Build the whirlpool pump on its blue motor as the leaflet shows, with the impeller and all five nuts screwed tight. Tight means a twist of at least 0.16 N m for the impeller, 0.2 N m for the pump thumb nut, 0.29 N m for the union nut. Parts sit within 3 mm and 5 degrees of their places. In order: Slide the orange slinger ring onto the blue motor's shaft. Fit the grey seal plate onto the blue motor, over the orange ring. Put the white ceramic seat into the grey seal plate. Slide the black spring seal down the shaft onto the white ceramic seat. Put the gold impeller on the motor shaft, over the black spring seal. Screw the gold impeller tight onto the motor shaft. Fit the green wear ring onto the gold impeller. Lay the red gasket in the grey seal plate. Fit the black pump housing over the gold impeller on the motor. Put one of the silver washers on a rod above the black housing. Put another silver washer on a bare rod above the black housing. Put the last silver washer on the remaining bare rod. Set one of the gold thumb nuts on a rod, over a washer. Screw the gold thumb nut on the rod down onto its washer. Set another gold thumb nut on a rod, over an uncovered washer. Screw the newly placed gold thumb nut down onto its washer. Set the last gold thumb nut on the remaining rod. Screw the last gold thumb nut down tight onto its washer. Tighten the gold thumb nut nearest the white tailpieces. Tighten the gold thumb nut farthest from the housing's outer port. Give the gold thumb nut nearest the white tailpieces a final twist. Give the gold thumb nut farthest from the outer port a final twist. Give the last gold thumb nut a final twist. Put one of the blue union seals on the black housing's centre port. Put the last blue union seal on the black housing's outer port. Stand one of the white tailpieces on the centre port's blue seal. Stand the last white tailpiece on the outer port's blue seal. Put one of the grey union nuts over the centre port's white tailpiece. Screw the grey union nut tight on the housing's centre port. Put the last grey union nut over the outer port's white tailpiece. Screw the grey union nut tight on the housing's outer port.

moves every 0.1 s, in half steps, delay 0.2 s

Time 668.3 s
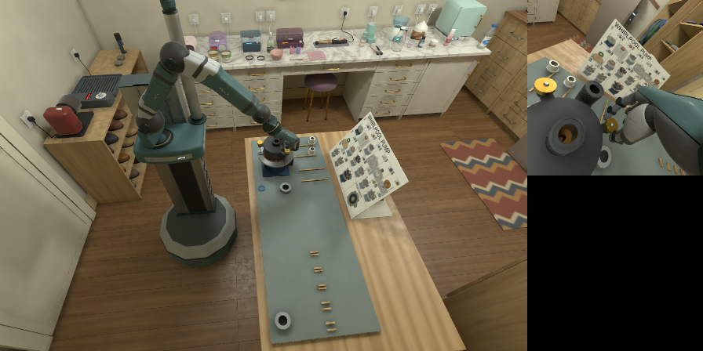C552 R528712459500600500599500489001t502535624i529558626m507544568e427608467

Rt513508498i494490496
Rt513509497i493490495
Rt513510496i493490495
Rt512512496i494489496
Rt512513496i494489496m500500501
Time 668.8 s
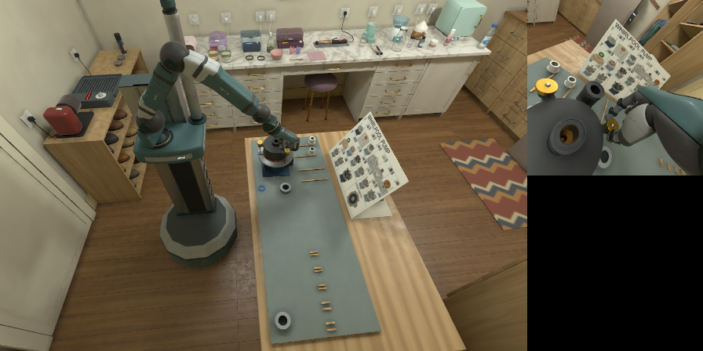C552 R527712460500600500599500489005t507532625i526560626m507544569e427608467

Ri495488496
Rt507514495
Rt501497500i496504500
Rt500494500i497506500
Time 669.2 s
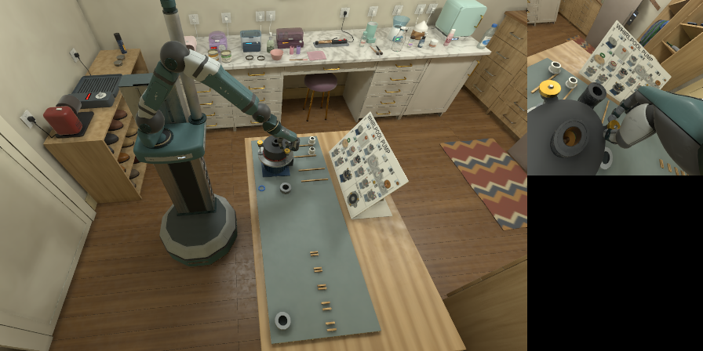C552 R528712461500600500599500489006t516532624i518561626m507544569e427608468

Rt500493500i498506500
Rt496495500i503503500
Rt489499500i509500500
Rt484504500i514496500
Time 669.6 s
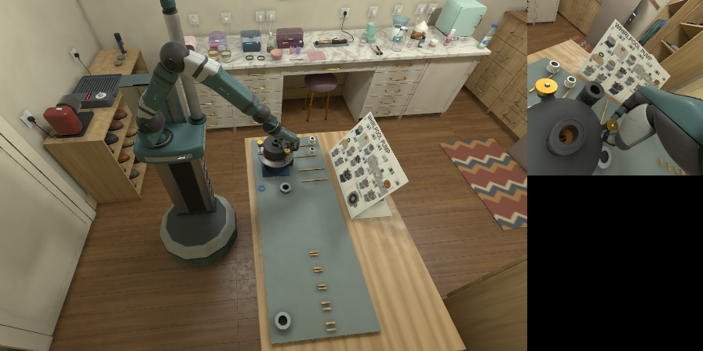C552 R528712460500600500599500489013t518528624i515567626m507544570e427608467

R500500500t485508500i514493500
Rt493509500i507492500
Rt503512499i498489498
Rt510514498i493486496
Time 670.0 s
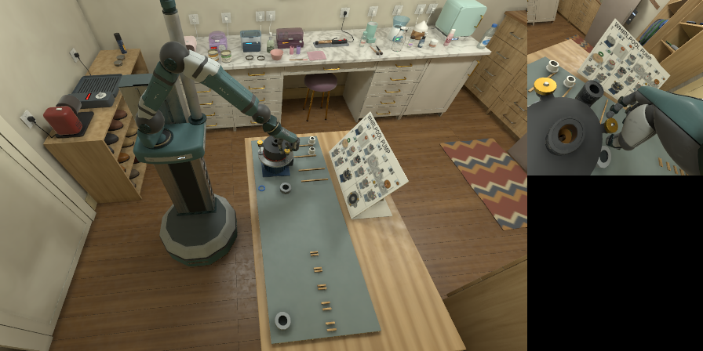C552 R528712459500600500599500489014t505527624i526566626m507544570e427608467

Rt512509499i493489497
Rt512508499
hold
Ri495490496
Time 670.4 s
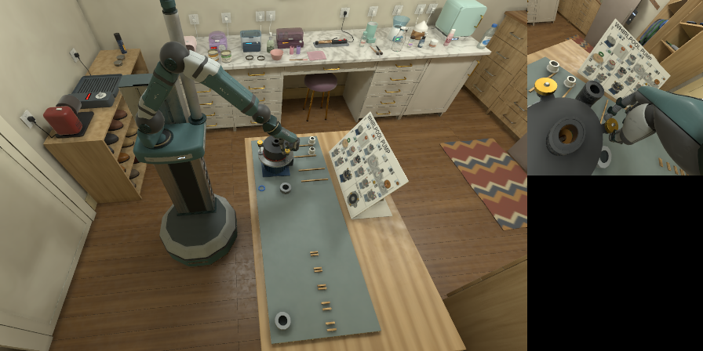C552 R528712459500600500599500489001t503535624i529559626m507544570e427608467

R499500499
Rt512509498
Ri496490496
Rt513510497i495490496
hold
Rt509512497i496488496
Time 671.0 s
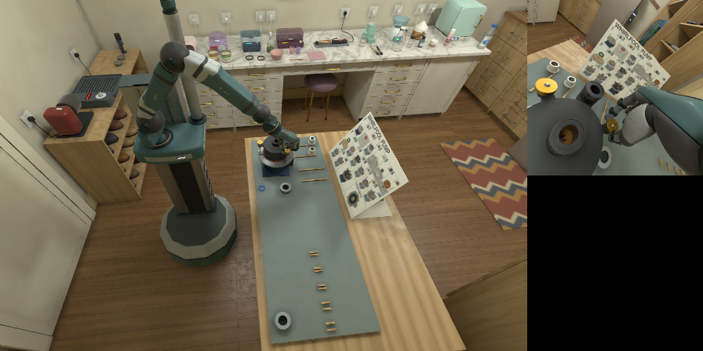C552 R528712460500600500599500489004t504533624i526560626m507544570e427608467

Rt507507498i499493497
Rt503499500i501501499
Rt501494501i502506500
Rt503494501i500506500
